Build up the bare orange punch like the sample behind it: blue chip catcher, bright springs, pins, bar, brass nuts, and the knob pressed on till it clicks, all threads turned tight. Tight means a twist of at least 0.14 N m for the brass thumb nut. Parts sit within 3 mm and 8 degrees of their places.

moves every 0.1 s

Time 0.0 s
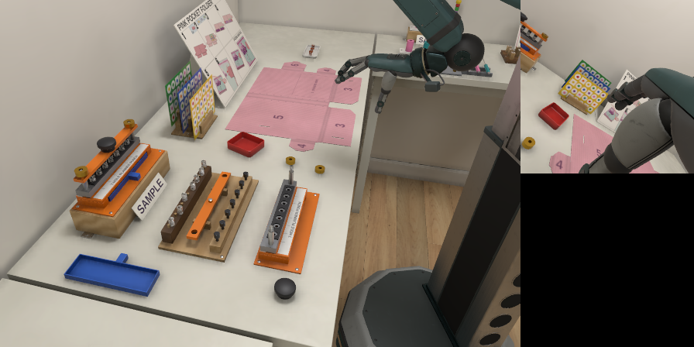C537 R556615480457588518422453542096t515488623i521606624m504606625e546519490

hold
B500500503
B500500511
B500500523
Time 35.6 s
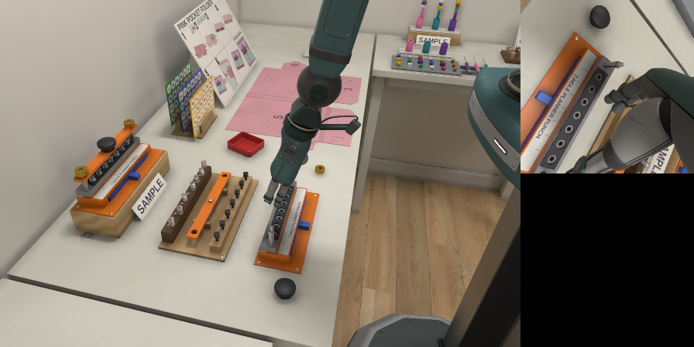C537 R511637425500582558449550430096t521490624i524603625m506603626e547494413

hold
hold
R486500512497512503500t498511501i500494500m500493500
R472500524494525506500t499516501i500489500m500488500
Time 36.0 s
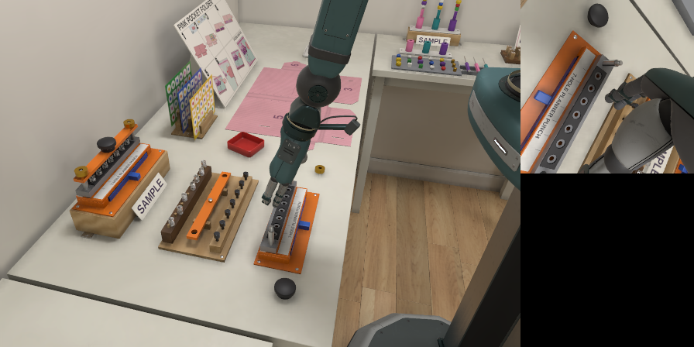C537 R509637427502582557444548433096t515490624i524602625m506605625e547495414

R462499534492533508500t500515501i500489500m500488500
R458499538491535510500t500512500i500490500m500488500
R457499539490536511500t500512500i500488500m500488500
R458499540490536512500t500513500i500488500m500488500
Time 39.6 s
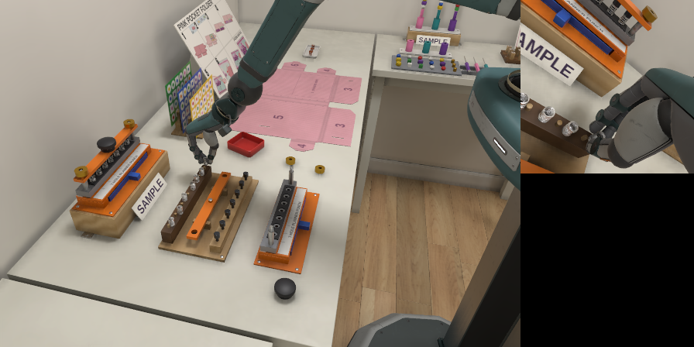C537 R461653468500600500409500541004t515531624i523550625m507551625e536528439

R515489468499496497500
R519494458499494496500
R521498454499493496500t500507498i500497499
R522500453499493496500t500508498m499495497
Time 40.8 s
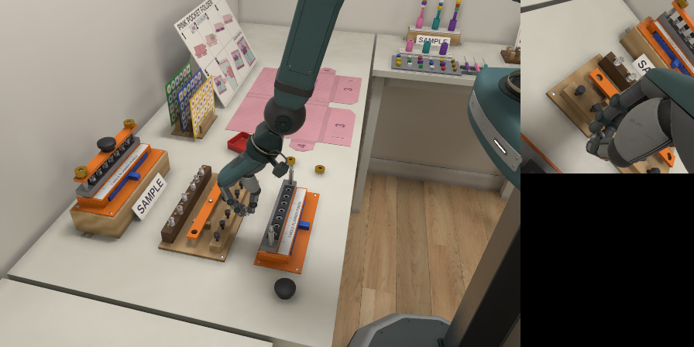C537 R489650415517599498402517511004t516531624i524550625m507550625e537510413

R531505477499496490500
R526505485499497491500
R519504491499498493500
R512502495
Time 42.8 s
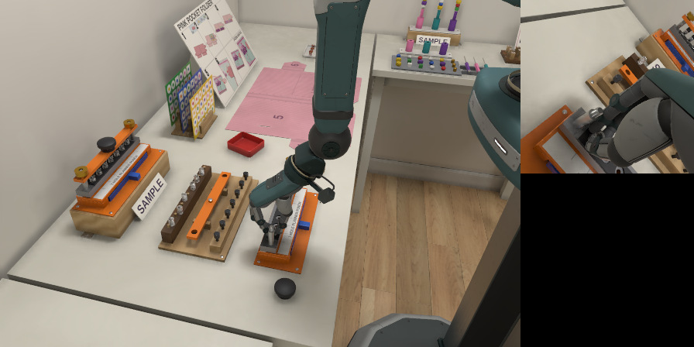C537 R502655408503600500400503506004t516531624i524550625m507550625e534514409

hold
R501501500500500501500
hold
Rt499509498m499497499
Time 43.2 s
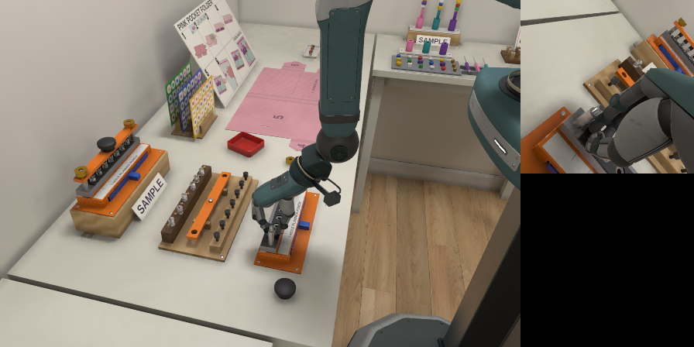C537 R503656408500600500400500506004t516531624i524550625m507550625e534515409

Rt499507498
R500500500t500502500i500499500m500499500
Rt501498500i500501500m501501500
Rt501496500i500503500m501503500
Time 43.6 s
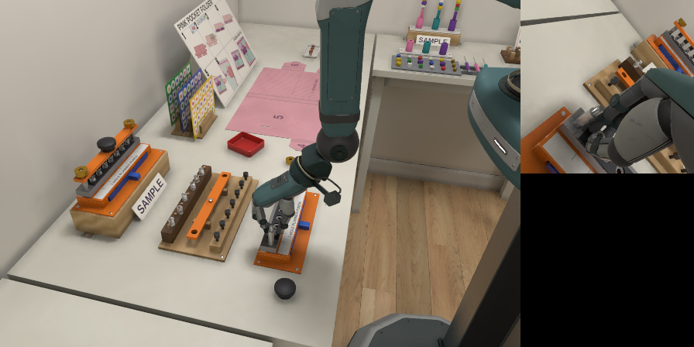C537 R503655408500600500400500506005t516530625i525550625m506551626e534515409

Rt500495499i501507500m500505499
Rt499486500i500521500m501519500
Rt499491500i500518500m500519500
Rt499498500m500514500
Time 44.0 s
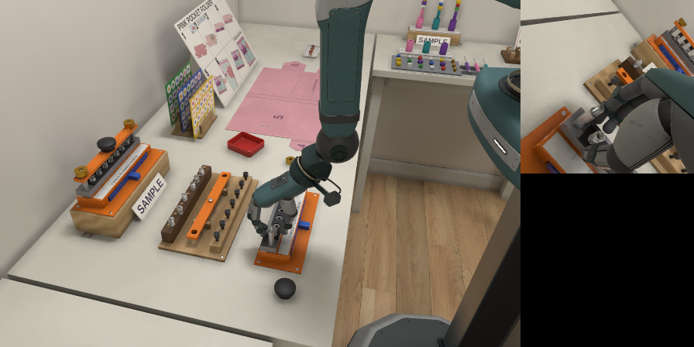C537 R503656408500600500400500506032t516520624i525567625m507566625e534515409

Ri499504500m499505500
hold
hold
hold
R500498500
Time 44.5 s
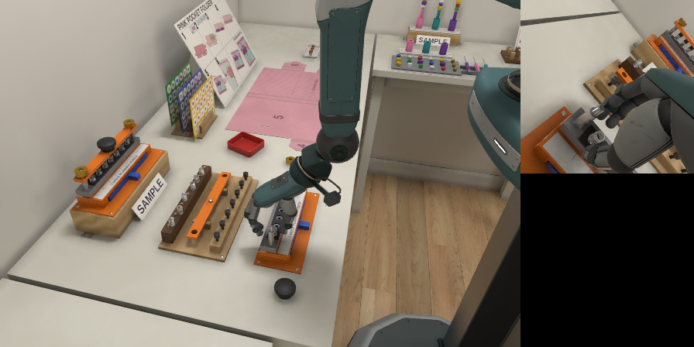C537 R503655408500600500400500506033t515522624i524571625m506571625e534515409

R498490501
R494483503
R480485508500502500500
R466491516500503499500
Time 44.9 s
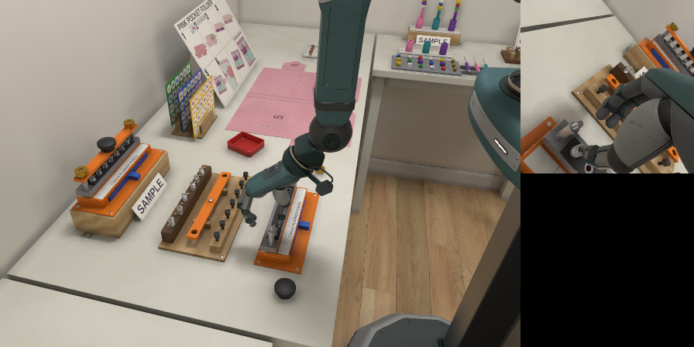C537 R497650410500600500400500508033t515522624i524571625m506571625e536510410

R459496526500505500500
R462499533500507500500
R468500539500508500500
R473500543500508500500
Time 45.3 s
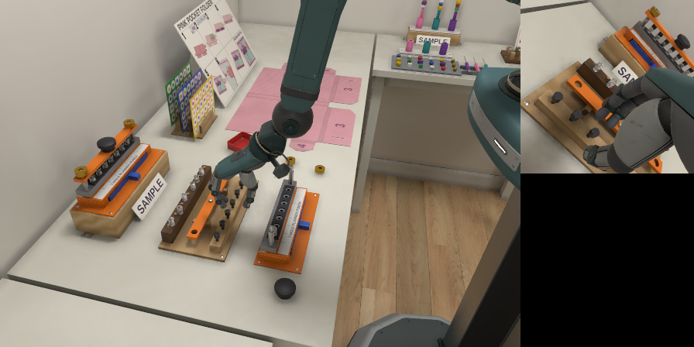C537 R482650424501600500402501518033t515523624i524571625m506571625e536512417

R476501545500508501500
R476501545500508501500
R476501545500507500500
R476500545500507500500
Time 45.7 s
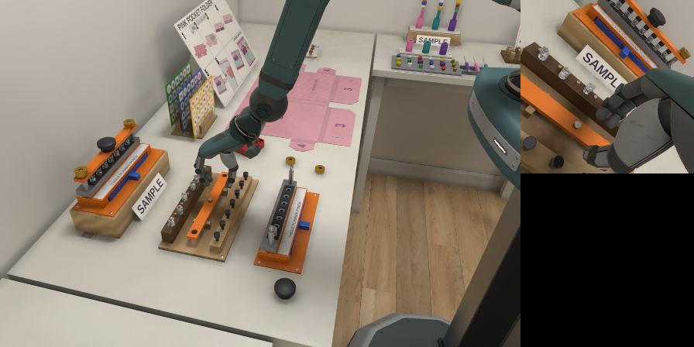C537 R471650442501600500404501529033t515523624i524571625m506571625e536517426

R477500545500507501500
R477500544501506501500
R480501538501505500500
R484501531500504500500
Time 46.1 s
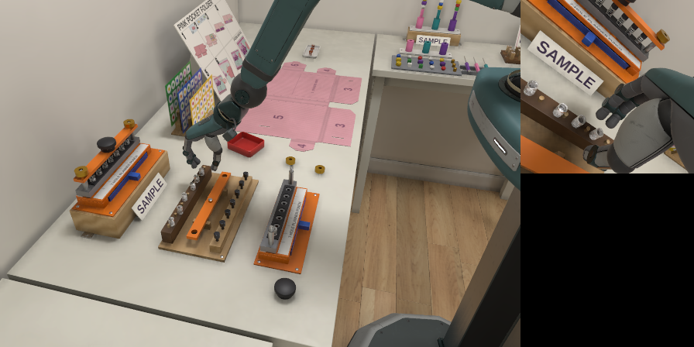C537 R462650459500600500407501536033t515523624i524571625m506571625e536523434

R491500518
R497500507
hold
hold
hold
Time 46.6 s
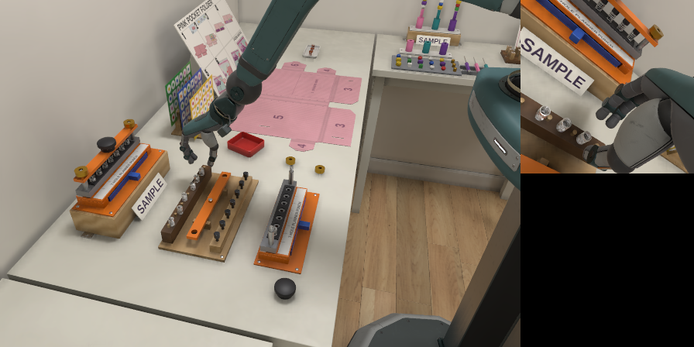C537 R461650462500600500407500538033t515523624i524571625m506571625e535526436

hold
R501505498t500505500i500496500m500495500
R500511496
R500514497500499500500t500505500i500496500m500495500
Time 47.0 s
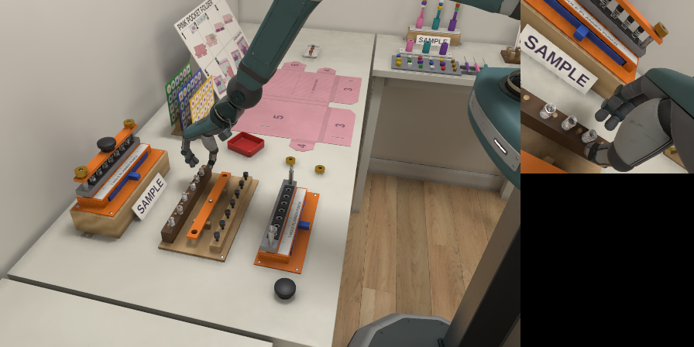C537 R461653461500600500407500537026t515526624i524567625m506567625e535527435

R500513499t500504500i500496500m500495500
R500508500t500503500i500496500m500495500
Rt500503500i500496500m500495500
R500500500t500503500i500496500m500495500
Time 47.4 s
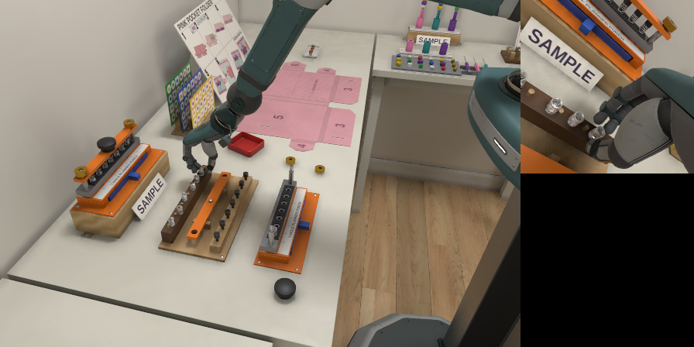C537 R461656461500600500407500537017t515530624i524563625m506561625e534530436

Rt500504500i500496500m500495500
Rt500504500i500495500m500495500
Rt500504500i500495500m500495500
Rt500504500i500495500m500495500
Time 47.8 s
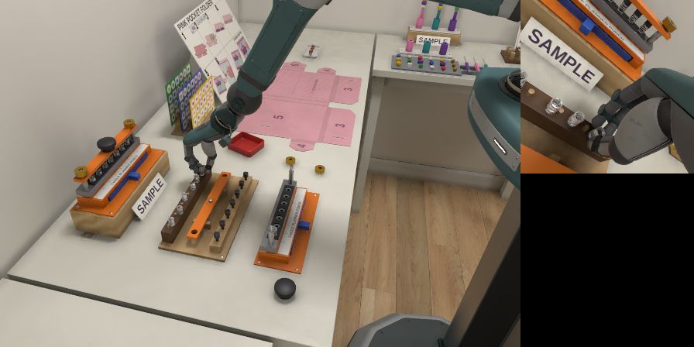C537 R461656461500600500407500537007t516534624i524557625m506555626e534530436

Rt500504500i500495500m500495500
Rt500501500i500499500m500499500
Rt500505498i499498499m500498498
Rt500509497i499497498m500497497
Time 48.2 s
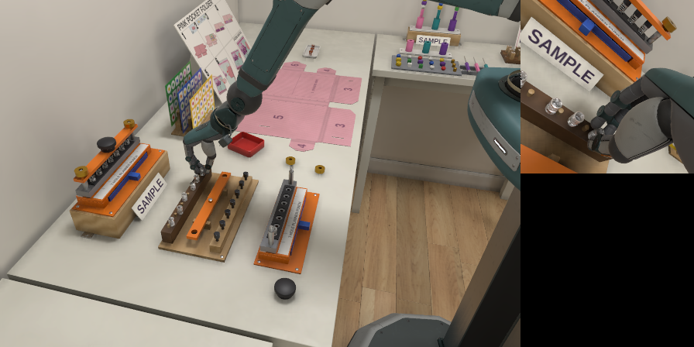C537 R461656461500600500407500537005t515535624i524556626m506554625e534530436

R500499500
R500491499i499496499m500496499
R502483496
R510483484499498499500
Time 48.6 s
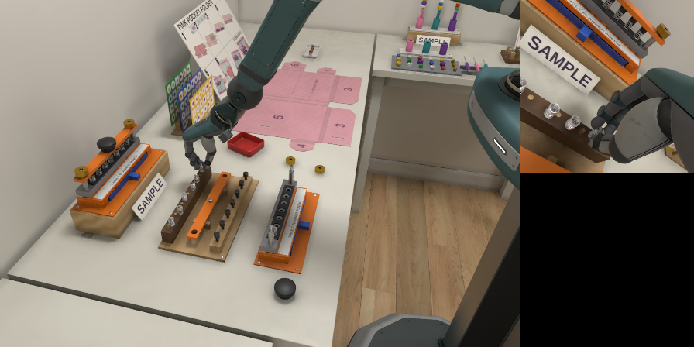C537 R461652459500600500407500537004t515536624i524556626m507553626e535527435

R519488471499496497500m499496498
R526494461499495496500
R528498458499494496500
R529500456498493495500
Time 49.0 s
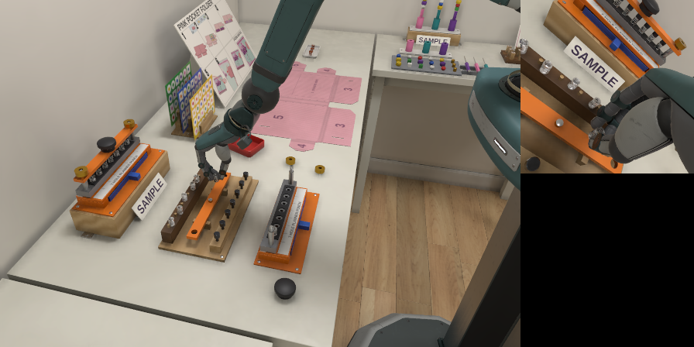C537 R473649444505600499404505529003t515536624i524556626m506553625e536518429

R529500456498493495500
R529500456498493495500
R529500457499493495500
R531501461499493493500
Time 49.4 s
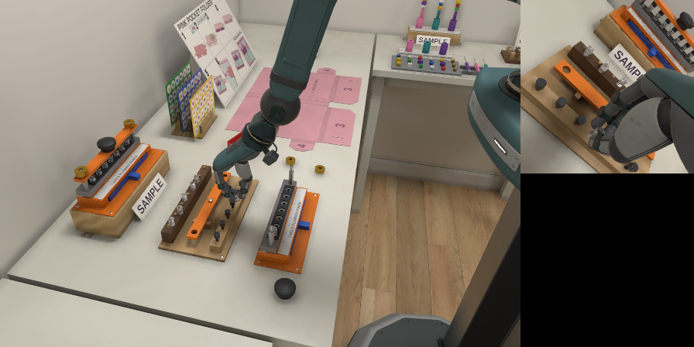C537 R485649426512599498403513519003t515536624i524556626m506553625e537511421

R532503466498494492500
R532504473498496491500
R532505479498497490500
R527505486499498491500
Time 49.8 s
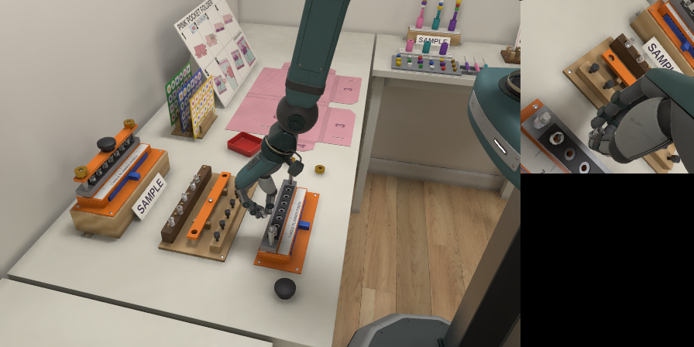C537 R500651416525597497404526513003t515536624i524556626m506553625e538508415

R520504491499498493500
R511502496
R506501498500500498500
hold
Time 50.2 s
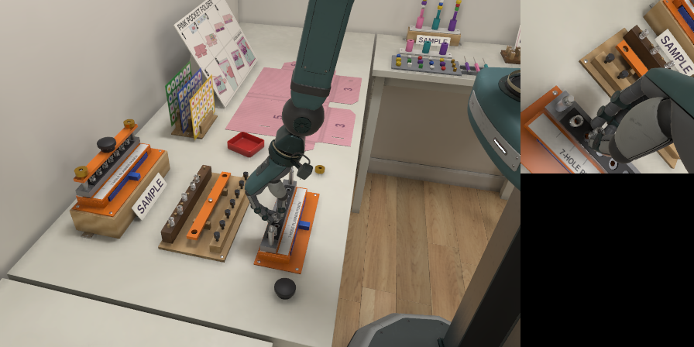C537 R504652414530595496405530512003t515536624i524556626m506553625e538508414

R500500500500500499500
hold
hold
R502504500
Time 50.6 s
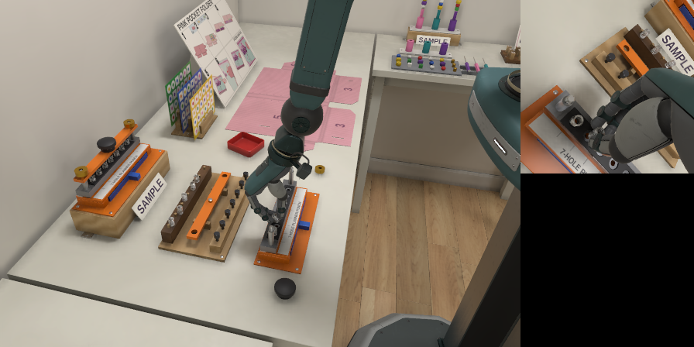C537 R504652414531595496406531511003t515536624i524556626m506553625e538508414

R503508500
R501508500
R499505500500500501500
R498502500500500504500
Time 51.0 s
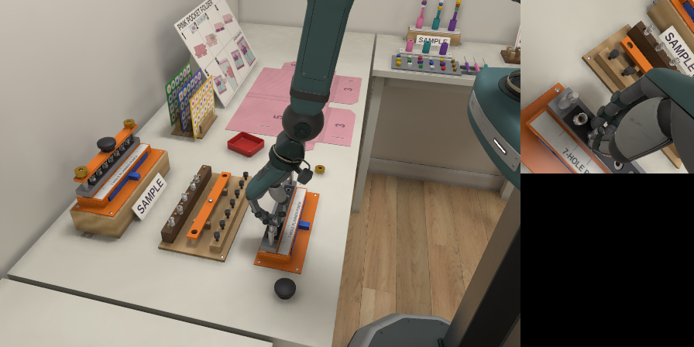C537 R504655414530595496405530511003t515536624i524556626m506553625e536510414

R500501500501500507500
R503501500501500512500
R505501500502500517500
R506501499502500518500
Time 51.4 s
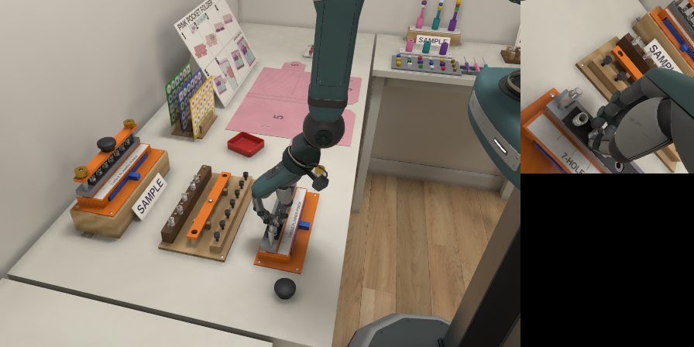C537 R505655414511599499401511512003t515536624i524556626m506553625e536511414

R506501499502500515500
R504501499501500509500
R502501500
R501501500500500501500
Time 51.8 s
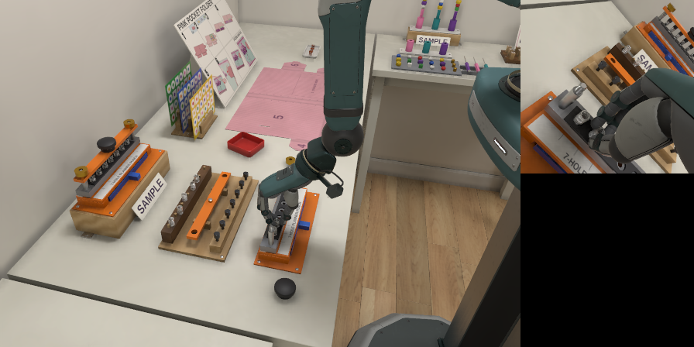C537 R506655414500600500401500512003t515536624i524556626m506553625e534514414

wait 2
Rt501506498m500498499
Rt500502500i500499500m500499500
Rt500499500i500501500m500501500
Rt500497500i500503500m500503500
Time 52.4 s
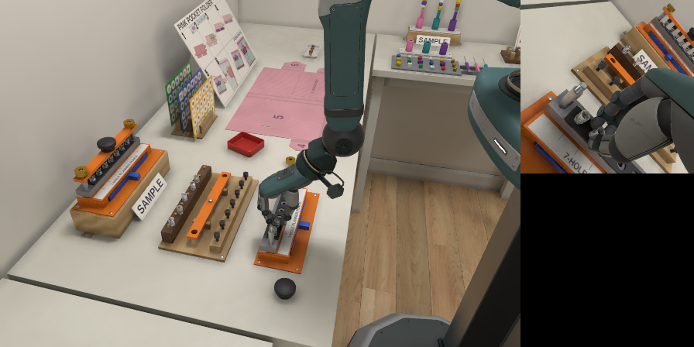C537 R506655414500600500401500512005t515535624i524556626m506553626e534515414

Rt500495500i500505500m500505500
Rt500485499i501516499m500519499
Rt500489500i500513500m500516500
Rt500493500m500511500
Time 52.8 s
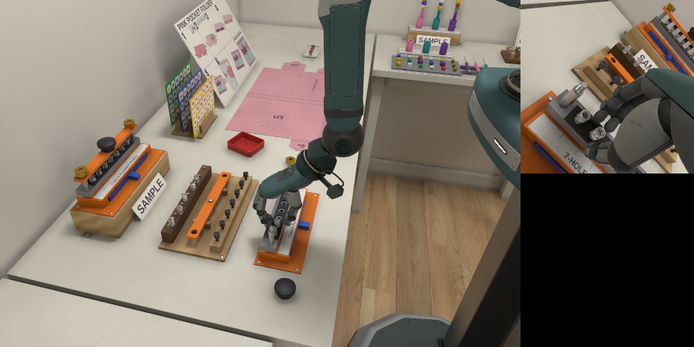C537 R506656414500600500401500512030t515524624i524569625m506568625e534515414

Ri499502500
hold
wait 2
R499498500
R498489501
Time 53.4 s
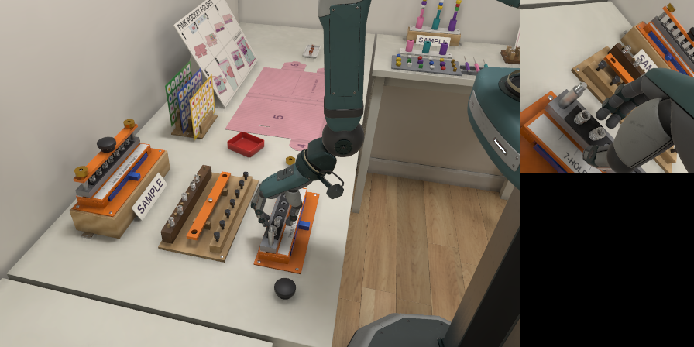C537 R506655414500600500401500512034t515522624i524571625m506571625e534515414

R493482503
R477484509500501500500
R461492515500503500500
R454497523500504500500
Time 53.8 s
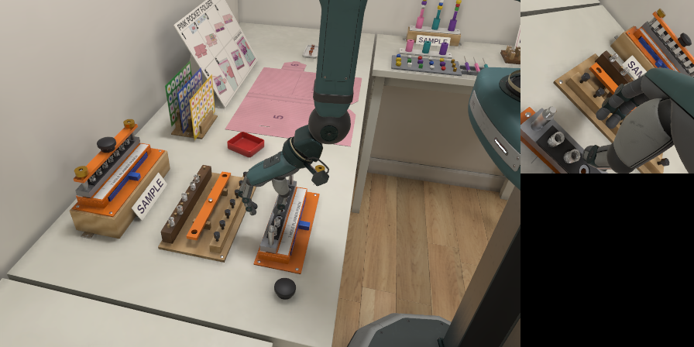C537 R497650417500600500401500514034t515522624i524571625m506571625e537510415

R456500529500505500500
R460500534500506500500
R463500537500506500500
R465500540500506500500
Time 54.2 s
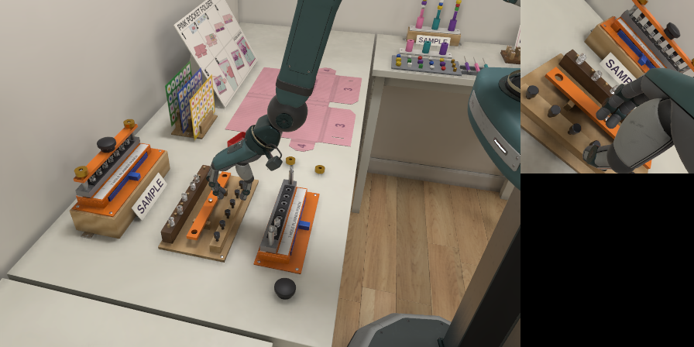C537 R479650430500600500402501522034t515522624i524571625m506571625e536514422

R465501541500506501500
R466501540500506501500
R467501538500505501500
R471500534500504500500
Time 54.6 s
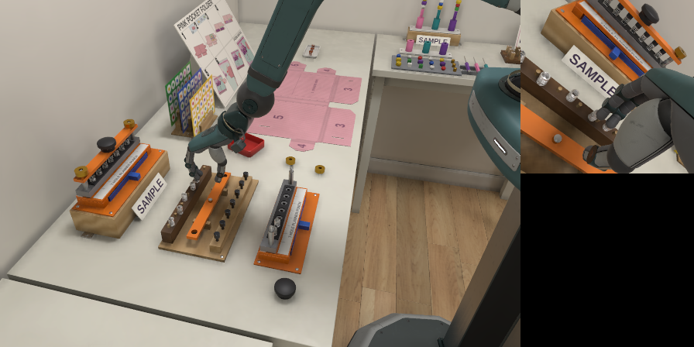C537 R465650447500600500405500530034t515522624i524571625m506571625e535521429

R477500527501503500500
R488500516
hold
R500500501500500501500
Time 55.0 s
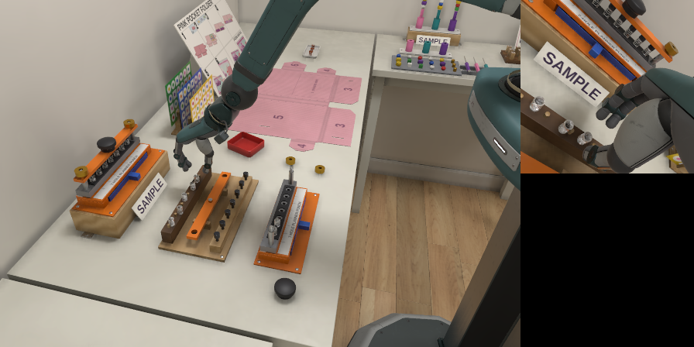C537 R458650454501600500405501533034t515522624i524571625m506571625e534525432

hold
R500501500t500506500i500495500m500495500
R500505499
R501511497i500495500m500495500
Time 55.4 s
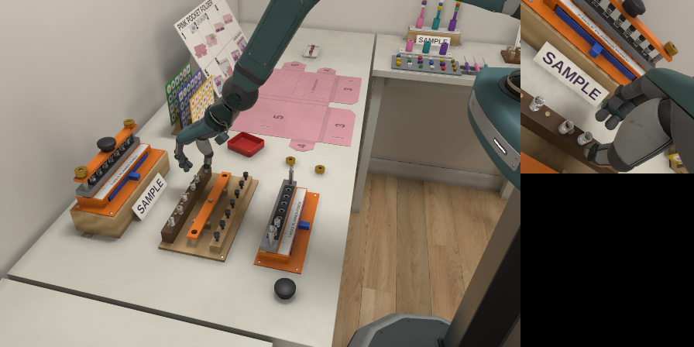C537 R458651454500600500406500533026t515526624i524567625m506568625e534526432

R501514498t500504500i500495500m500495500
R500513499t500504500i500495500m500495500
R500508500t500504500i500495500m500495500
Rt500504500i500495500m500495500
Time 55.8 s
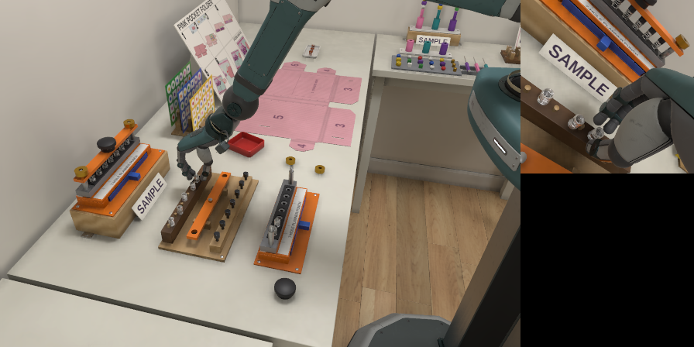C537 R459656453500600500406500533016t515531624i524562625m506562625e533530432

Rt500504500i500495500m500495500
Rt500504500i500495500m500495500
Rt500504500i500495500m500495500
Rt500505500i500494500m500495500
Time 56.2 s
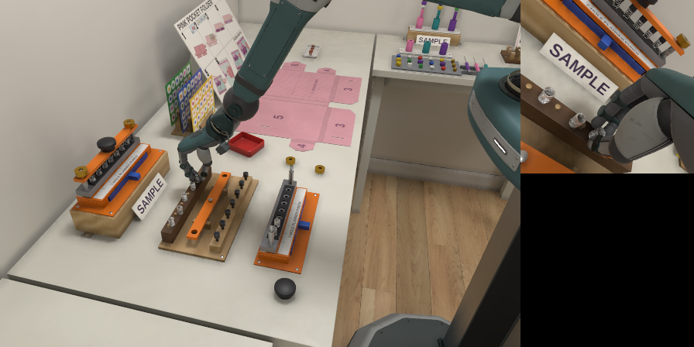C537 R459656453500600500406500533007t515535625i524556626m506556625e533530432

Rt500499500i500500499m500495500
Rt500504499i499498499m500499499
Rt501508497i499496498m500498498
Rt501510497
